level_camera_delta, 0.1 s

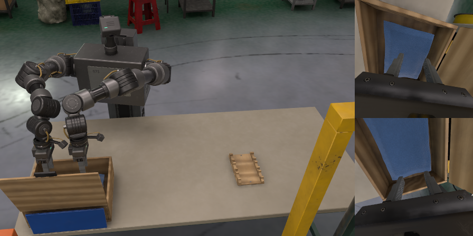R -513 1057 956, 2 98 -18, 10 -18 -98, 49. L -373 1058 969, 3 98 -17, 10 -17 -98, 49. Base. Camera 1259, 1 63 78, 100 -1 0

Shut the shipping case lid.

R500495499498497501505 L505498504 B500500500
